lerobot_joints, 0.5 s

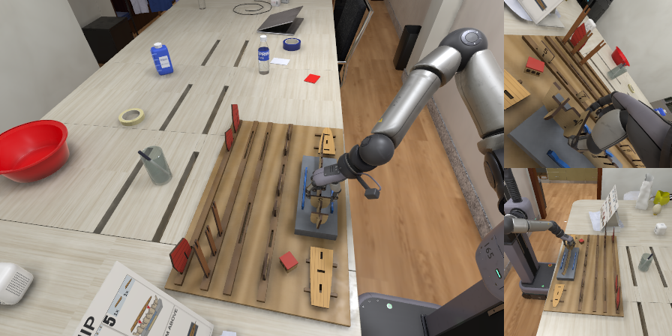R joints 151 56 21 136 -120 -48 84, 430 -171 118, -1 0 -100, 100 0 -1, 31, tips 13 10 104, 12 70 105, 5 38 52, -9 36 46. Torso joints 690. Base. Camera 495 294 711, 17 -66 -73, -98 -20 -5
{"j1.pos": 150.9, "j2.pos": 56.0, "j3.pos": 20.6, "j4.pos": 136.5, "j5.pos": -120.1, "j6.pos": -47.8, "j7.pos": 83.8, "grip.pos": 38, "thumb_x.pos": 12.5, "thumb_y.pos": 10.1, "thumb_z.pos": 104.1, "index_x.pos": 12.0, "index_y.pos": 69.6, "index_z.pos": 105.3, "middle_x.pos": 5.3, "middle_y.pos": 37.9, "middle_z.pos": 52.3, "ring_x.pos": -8.6, "ring_y.pos": 36.4, "ring_z.pos": 46.4, "t1.pos": 690.1, "forward.pos": 0.0, "left.pos": 0.0, "turn_left.pos": 0.0}

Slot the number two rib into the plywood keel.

{"j1.pos": 147.0, "j2.pos": 54.7, "j3.pos": 21.4, "j4.pos": 136.3, "j5.pos": -124.8, "j6.pos": -48.6, "j7.pos": 87.5, "grip.pos": 20, "thumb_x.pos": 12.9, "thumb_y.pos": 22.0, "thumb_z.pos": 102.6, "index_x.pos": 13.7, "index_y.pos": 58.2, "index_z.pos": 104.6, "middle_x.pos": 5.3, "middle_y.pos": 37.9, "middle_z.pos": 52.2, "ring_x.pos": -8.6, "ring_y.pos": 36.4, "ring_z.pos": 46.3, "t1.pos": 690.1, "forward.pos": 0.0, "left.pos": 0.0, "turn_left.pos": 0.0}
